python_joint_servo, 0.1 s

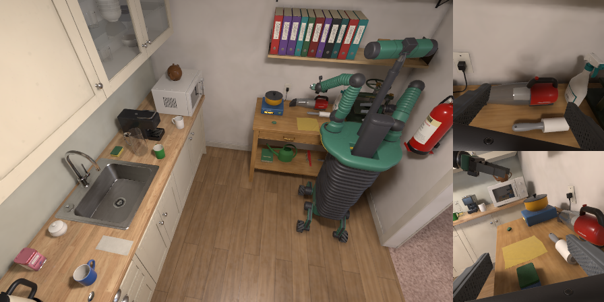R joints 24 43 4 115 70 83 25, 446 -81 1092, 8 98 -18, 99 -10 -5, 110. L joints 40 -13 -5 143 85 42 57, 441 326 1220, 85 -10 -52, -17 -98 -8, 110. Torso joints 716. Base. Camera -1518 636 2251, 69 18 -70, 25 -97 0
right.servo_j([0.417, 0.759, 0.069, 2.008, 1.223, 1.455, 0.428])
right.gripper.move(0.110)
left.servo_j([0.699, -0.229, -0.086, 2.500, 1.480, 0.730, 1.003])
left.gripper.move(0.110)
torso.move(0.716)
base.move(0.000, 0.000, 0.000)

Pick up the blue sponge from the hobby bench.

right.servo_j([0.417, 0.758, 0.069, 2.010, 1.224, 1.453, 0.427])
left.servo_j([0.700, -0.228, -0.087, 2.500, 1.480, 0.732, 1.002])
base.move(-0.023, 0.051, 0.001)
